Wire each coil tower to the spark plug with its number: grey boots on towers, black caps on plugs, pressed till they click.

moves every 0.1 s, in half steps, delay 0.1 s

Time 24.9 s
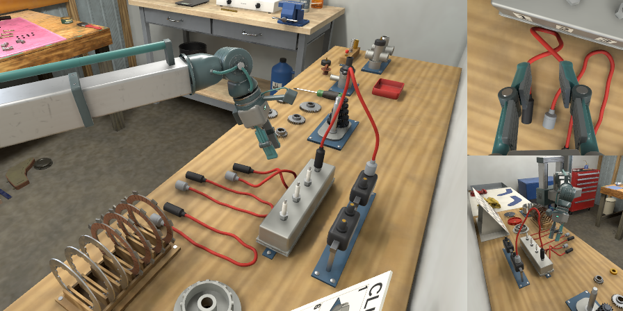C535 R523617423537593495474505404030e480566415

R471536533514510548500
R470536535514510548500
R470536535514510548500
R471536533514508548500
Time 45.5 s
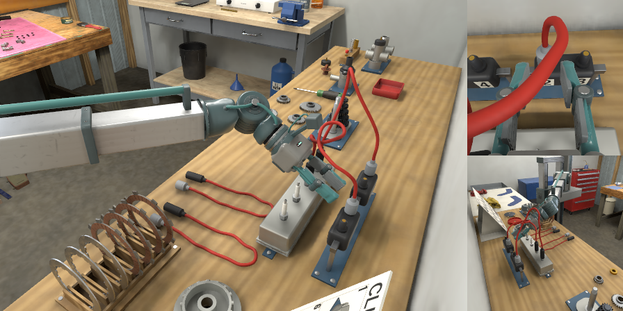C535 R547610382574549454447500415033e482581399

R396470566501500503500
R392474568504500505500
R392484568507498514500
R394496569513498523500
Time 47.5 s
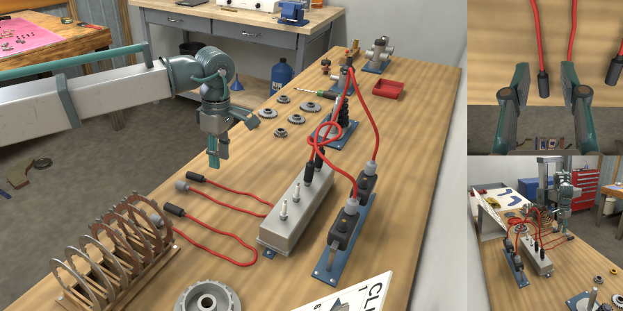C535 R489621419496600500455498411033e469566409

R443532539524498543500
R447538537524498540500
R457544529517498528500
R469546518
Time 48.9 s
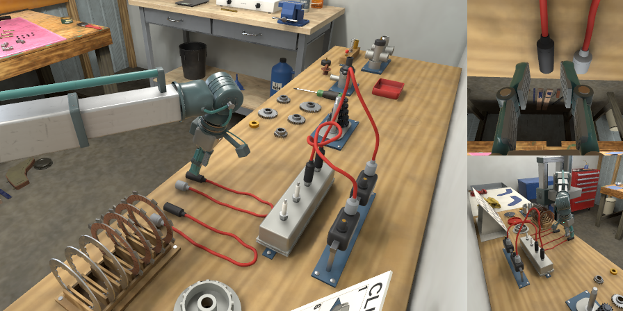C535 R478633426469594515457500410033e473580407

R491536503
R487538506504500508500
R487536506
R488528507
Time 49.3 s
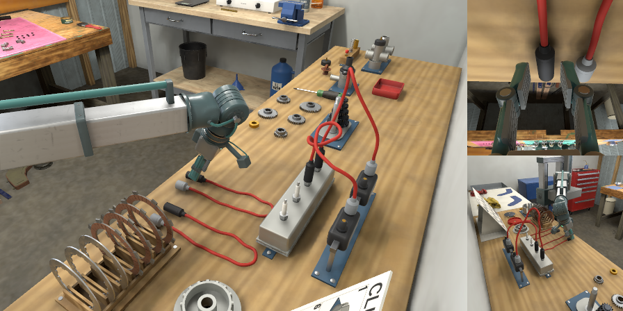C535 R477639427463591518457500410033e475586407

hold
R496508502
hold
R500502500500500500467
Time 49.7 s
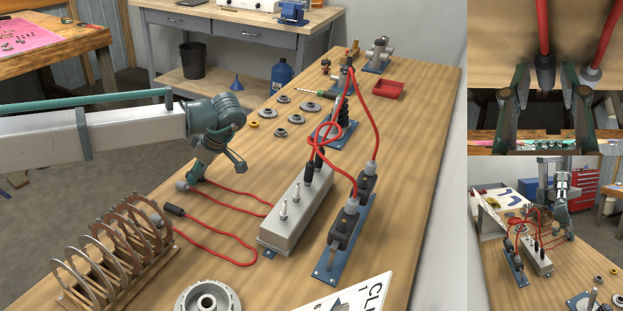C535 R476641427463591518457500410033e474588407

hold
hold
hold
hold
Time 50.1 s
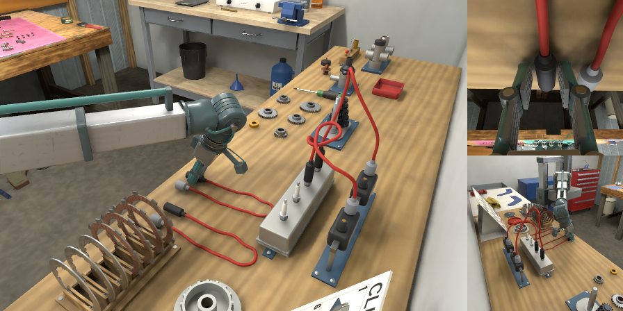C535 R476641427463591518457500410020e474588407

hold
hold
hold
hold
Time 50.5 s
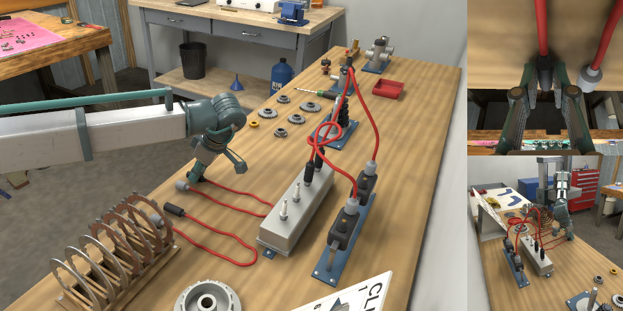C535 R476641427463591518457500410016e474588407

hold
R501480498496500492500
R501458498491502484500
R501436498484502473500
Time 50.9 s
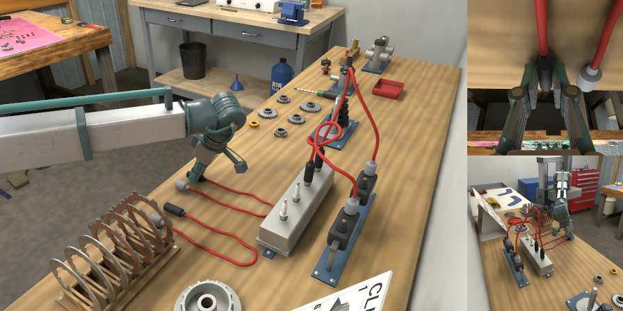C535 R476640427464592517457500410015e474588407

R502424497480502465500
R502426497477502458500
R502428497475502455500
R502434497475504455500
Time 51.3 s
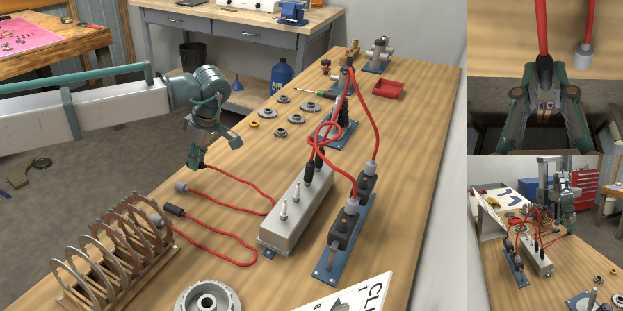C535 R476628427485599506455499411015e462572412

R502436497473504453500
R503436495473504453500
R503436495473502453500
R503434495475502455500
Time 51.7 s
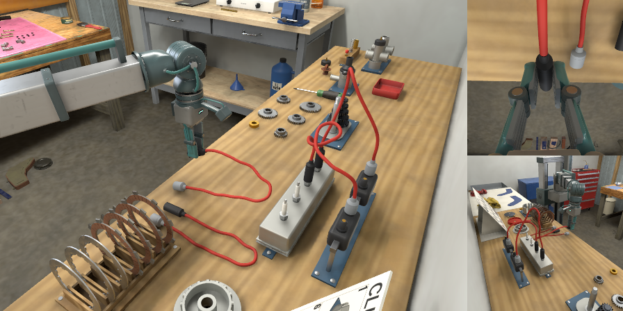C535 R477618426511599492453498412015e449564418

R503436495475502455500
R502442494475502455500
R502450494473504453500
R501462496473504453500
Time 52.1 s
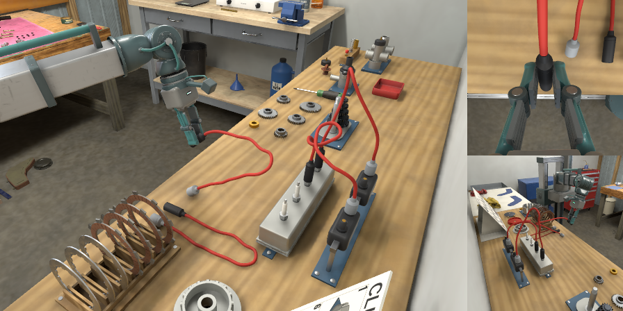C535 R477608425534592479451498413015e437559423

R501472496473504453500
R501478496475502455500
R506482492475502455500
R523484479475502455500
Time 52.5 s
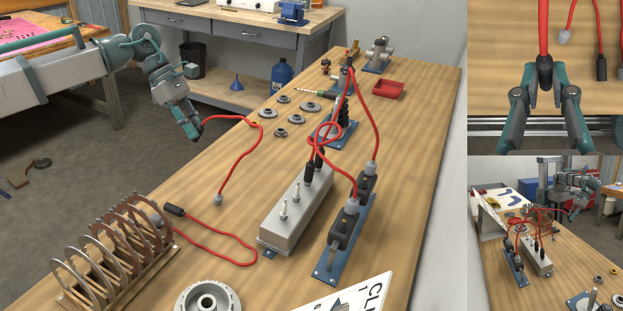C535 R477604424552579467449498414015e429562427

R547488466476502457500
R579496447479502462500
R603500432484502470500
R619506423487502477500
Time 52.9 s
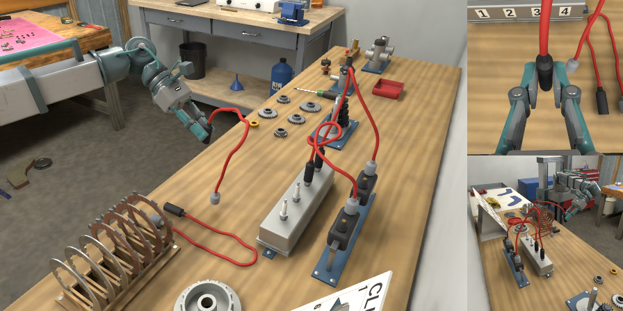C535 R485603419568560458448499415015e426569428

R625506417489500481500
R626508418489500481500
R626510418491500482500
R622510425491500484500
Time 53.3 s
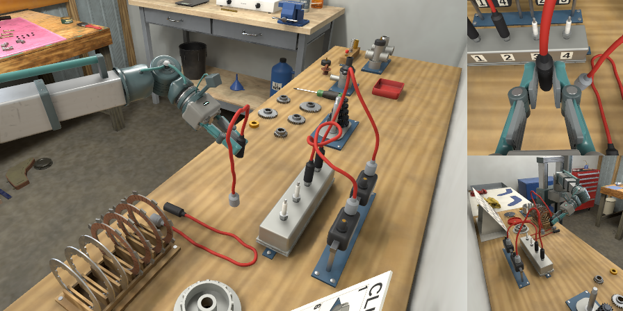C535 R507604405574548454447500415015e444577418

R618512434492500487500
R607514451494500491500
R595514465
R581512479
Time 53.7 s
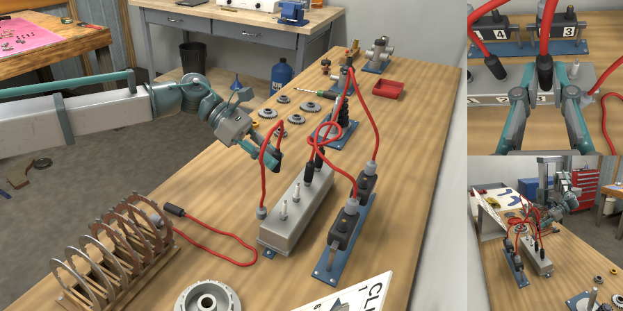C535 R523606396577543452447500415015e456581412

R565512486
R542508494
hold
hold
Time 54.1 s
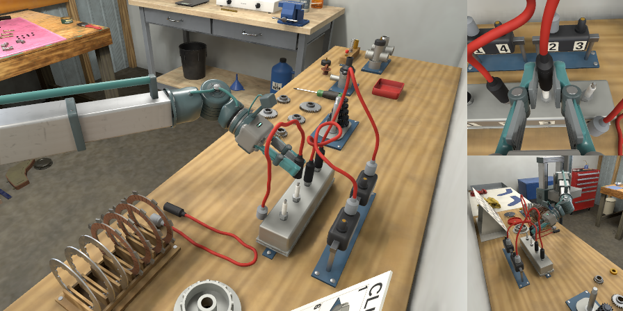C535 R533608394577542452447500415015e466583411

R501500498
hold
hold
R500510500
R500522500498502499500
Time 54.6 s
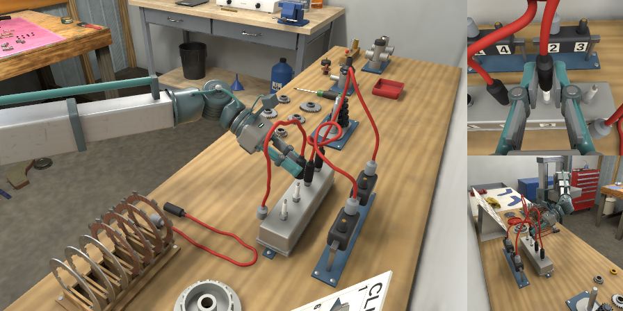C535 R534608394577542452447500415015e467583410

R500530500
R501534503
R499532502
R500532500
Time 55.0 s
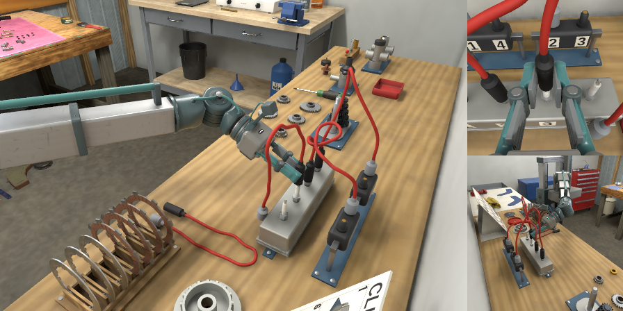C535 R534613394577541451446500416017e467588411

R500532500
R499534502
R499530502
R499530502
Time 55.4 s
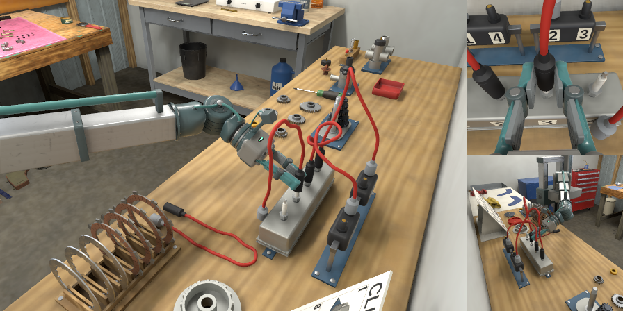C535 R534617394577540451447500415019e468591411

R499534502
R499534502
R499540502
R499546502504500505500
